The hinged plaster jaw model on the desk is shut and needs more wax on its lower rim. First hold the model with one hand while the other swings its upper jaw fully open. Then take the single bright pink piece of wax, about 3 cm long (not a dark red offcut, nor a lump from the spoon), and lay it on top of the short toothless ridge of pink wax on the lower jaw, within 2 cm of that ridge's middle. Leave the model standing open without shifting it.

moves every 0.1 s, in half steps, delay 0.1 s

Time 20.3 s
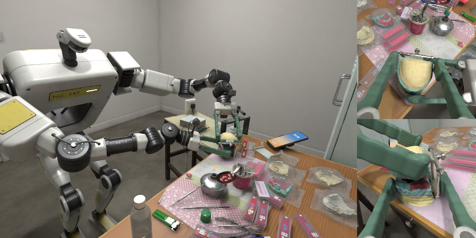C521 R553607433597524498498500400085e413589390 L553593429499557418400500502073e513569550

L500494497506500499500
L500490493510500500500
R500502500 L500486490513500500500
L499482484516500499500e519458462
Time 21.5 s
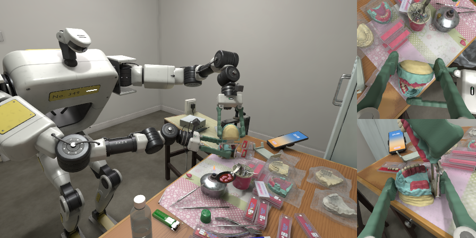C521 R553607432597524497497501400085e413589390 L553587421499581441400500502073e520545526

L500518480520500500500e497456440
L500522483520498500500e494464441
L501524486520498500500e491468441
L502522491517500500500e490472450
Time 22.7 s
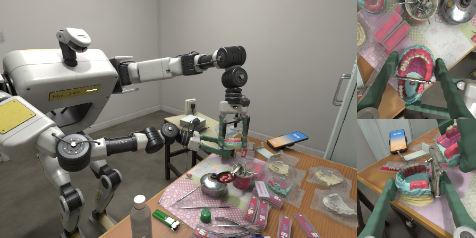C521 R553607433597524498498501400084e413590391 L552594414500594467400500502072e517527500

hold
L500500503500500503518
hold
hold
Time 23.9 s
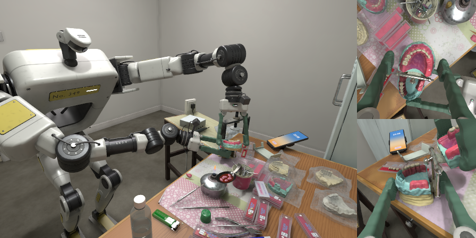C521 R553607433597524498498501400083e412590391 L552592414500595467400500502090e516526500

R490496500499502502500 L494450515502496501500e493456512
R480490503 L484448508502492501460e488454509
R463488503500502500500 L470462497504486501460e487460500
R449480502500504500500 L458472483506478502460e486464492
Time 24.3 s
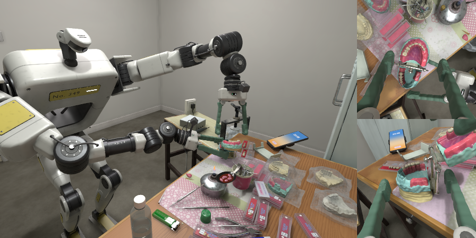C521 R550606433597524497497500400110e412590389 L550581417501595468400500497085e515517503

R434478501500506500500 L443490473509472504460e482466477
R424472498500506503500 L436500465509468504462e478464466
R416474492501506506500 L436512462509468504500e475466459
R413476483501508508500 L437520463509468504500e475472456
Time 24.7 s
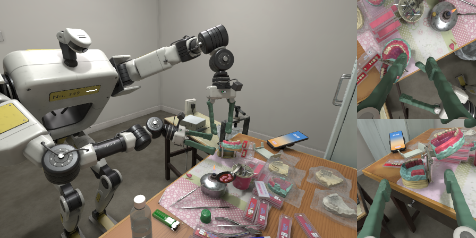C521 R536601433596526493493500400110e407593380 L538580411504597475403498476031e511509499

R409480475502510514500 L442530464509470504500e474478451
R408480469502510517500 L448540466508472503500e480494450
R407480468502510517500 L448546466508474503500e483506450
R405482467502510517500 L450552467508474503500e479506447
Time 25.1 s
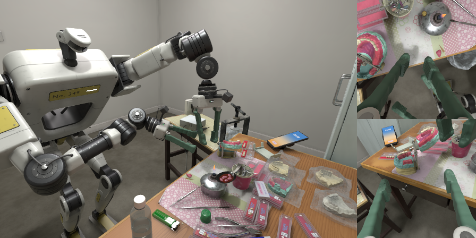C521 R513597426592537487486501401110e399598370 L525588403507598483411498454029e505505486

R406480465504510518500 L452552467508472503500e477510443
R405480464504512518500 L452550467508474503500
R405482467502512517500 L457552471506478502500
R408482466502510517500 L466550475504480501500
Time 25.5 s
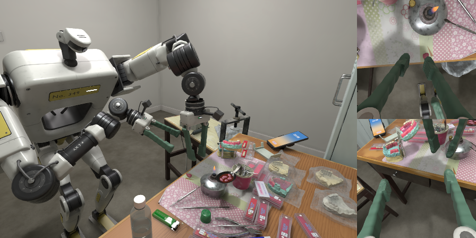C521 R495593420587547482480501402110e393604369 L516598396507599489420499439029e501507477

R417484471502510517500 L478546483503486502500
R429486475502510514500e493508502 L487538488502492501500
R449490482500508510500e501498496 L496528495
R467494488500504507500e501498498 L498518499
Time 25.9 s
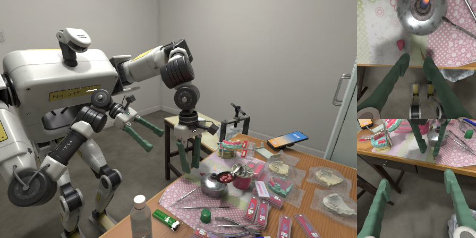C521 R479590414580555478474501404110e389608369 L511607393507599492426500432029e499513470

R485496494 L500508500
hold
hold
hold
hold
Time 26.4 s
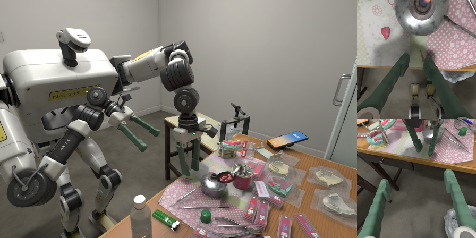C521 R476589413579557477473500404110e389608369 L511608393507599492426500432029e500515469

L510500503500500500497
L522498507
L538498513
L548498516
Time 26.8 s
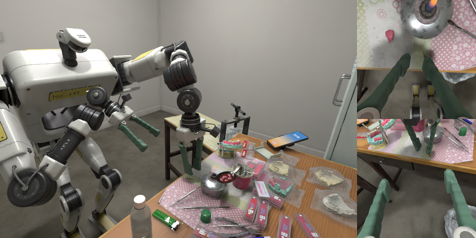C521 R476589413579557477473500404110e389608369 L514608394507599492426500432026e500515470

L556500515502500501500
L556500509503500502500
L552502501505500504500
L545502496505502504500
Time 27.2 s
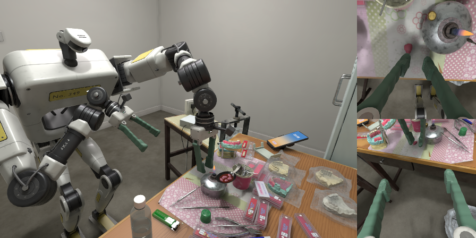C521 R476589413579557477472500404110e389608369 L526608396506600494426500432026e501516470

L532502497505502504500
L521502498
L511500498
hold
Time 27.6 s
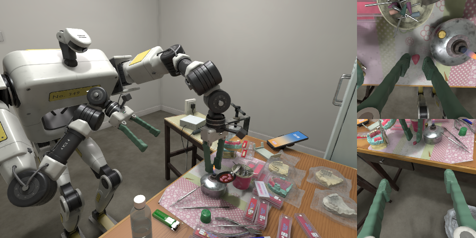C521 R476589413579557477473500404110e389608369 L532608396503600496426500433026e497519463

hold
hold
L500506500500498500500
L501512498
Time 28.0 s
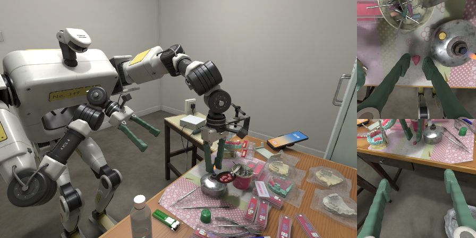C521 R476589413579557477473500404110e389608369 L533609396503600496426500433026e496519463

L501518498500498500500
L500520497500498500500
L500520500
L500516500
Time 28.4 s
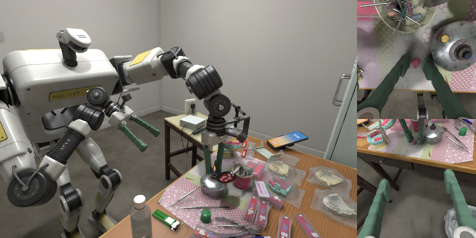C521 R476589413579557477473500404110e389608369 L533613395503600496427500432026e497522462

L500510500
L500510500
hold
L500510500500500500490
L500510500500500500490
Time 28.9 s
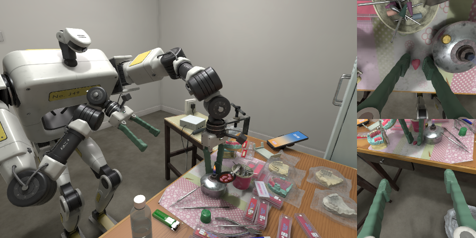C521 R476589413579557477473500404110e389608369 L533613395503600496427500432026e497522462

L500510500500500500490
hold
L500510500500500500491
L502510501
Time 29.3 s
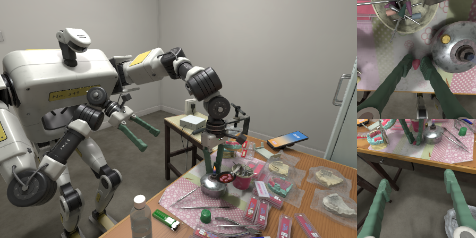C521 R476589413579557477473500404110e389608369 L532613395504600496427500432014e497522462

hold
hold
hold
L502510501500500500506
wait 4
L502506501
L502502501
L500494503
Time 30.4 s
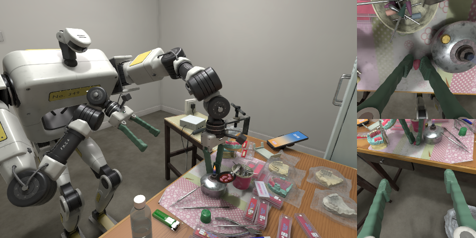C521 R476589413579557477473500404110e389608369 L532613395504600496427500432013e497522463

L499484504
L498470509500502500500
L500460517500506500500
L500456533500512500500
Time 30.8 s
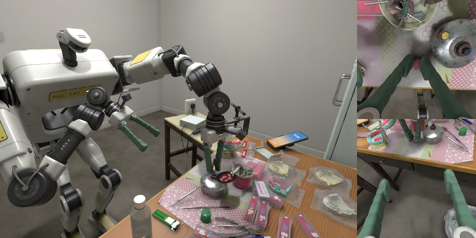C521 R476589413579557477473500404110e389608369 L532609397504600496426500433013e498520464

L502454544500520500500
L504454555500528500500
L503456560500534500500
L503462562500538503500e517458568
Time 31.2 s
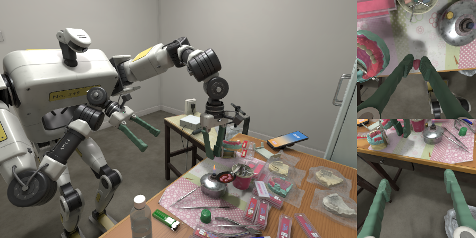C521 R476589413579557477473500404110e389608369 L533599406504600495416500446013e502511475

L507470560500538503500
L508478556500538500500
L509486552500538500500
L511494546500538500500
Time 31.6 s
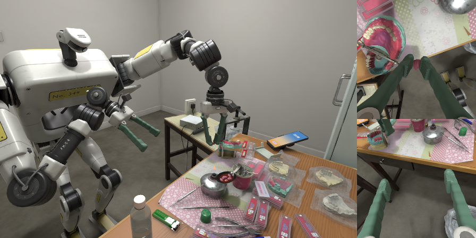C521 R476589413579557477473500404110e389608369 L534593419502600493404500472013e506504490

L513500542500536500500
L517504538500532500500
L522508531500524500500
L526516525502516501500
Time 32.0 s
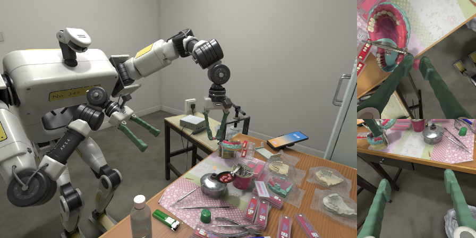C521 R476589413579557477473500404110e389608369 L538593428500600493400500497013e508502499

L531520516500510500500
L533520510
L527518508
L519514504
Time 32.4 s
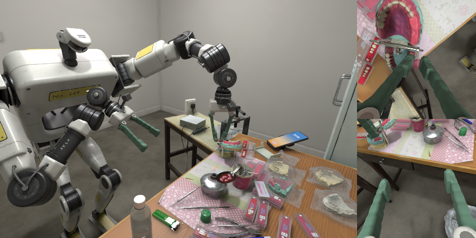C521 R476589413579557477473500404110e389608369 L544597431499600493400500503013e509504500

L513510502
hold
L502502501
hold
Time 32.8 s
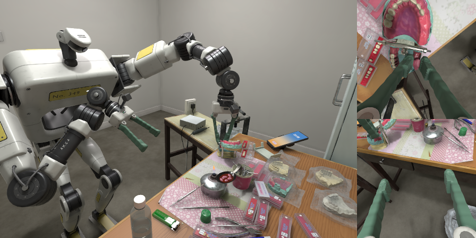C521 R476589413579557477473500404110e389608369 L546599431500600493400500503013e510506499

hold
hold
L500504500500502500500
L502506501
L502510501500502500500
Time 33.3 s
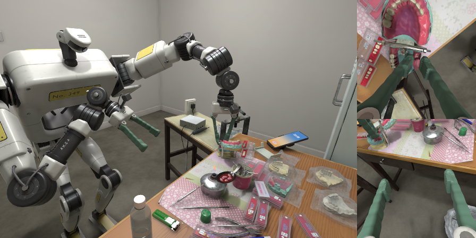C521 R476589413579557477473500404110e389608369 L546600432500600493400500504013e510506499

L502510501500502500500
L502510501500504500500
L502508501
hold
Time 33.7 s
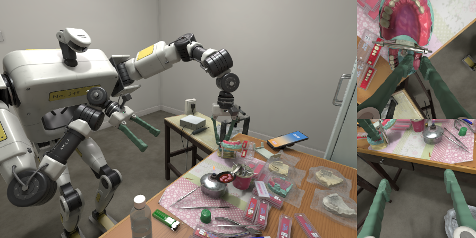C521 R476589413579557477473500404110e389608369 L547602432500600493400500506013e510507499

L499502502
hold
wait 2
L500502500500500500510
hold
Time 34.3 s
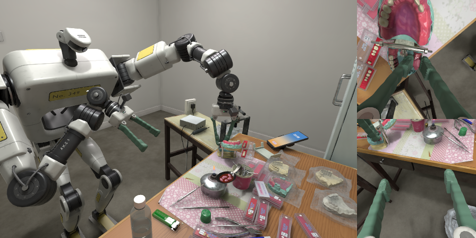C521 R476589413579557477473500404110e389608369 L546602432500600493400500506013e510507500

hold
hold
hold
hold
